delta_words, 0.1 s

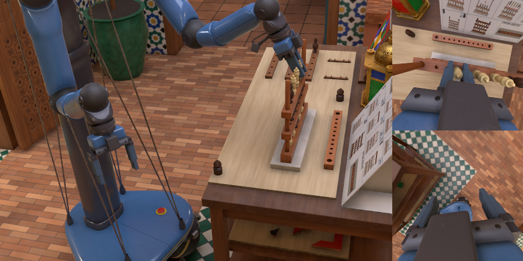R -296 923 1202, 16 96 -25, -84 0 -54, 94. L 251 808 1494, 43 89 -15, -32 0 -95, 21. Base. Camera 1890, -5 55 83, 100 8 0

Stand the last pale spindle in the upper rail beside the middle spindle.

R right 0 L right 0 open 12 B500500500
